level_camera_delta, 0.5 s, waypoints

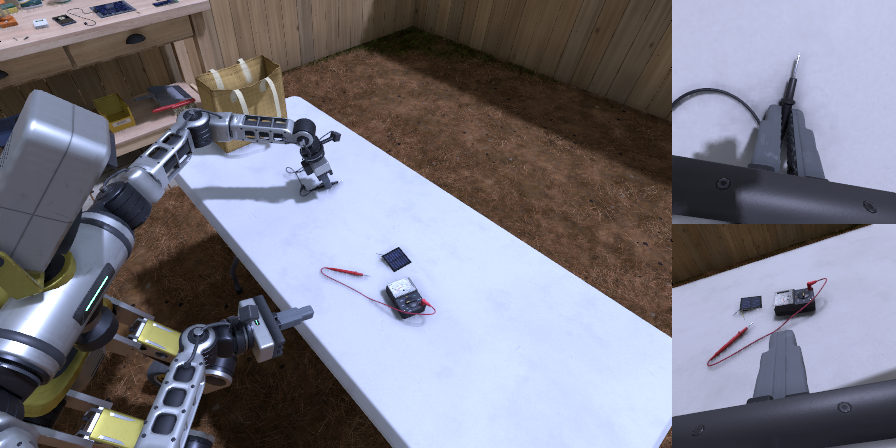R -71 676 406, 84 26 47, 49 0 -87, 0. L -43 790 937, 27 96 11, 39 0 -92, 7. Camera 804, -1 72 69, 100 2 0

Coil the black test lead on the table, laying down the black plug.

R500500500 L516502518501458499493
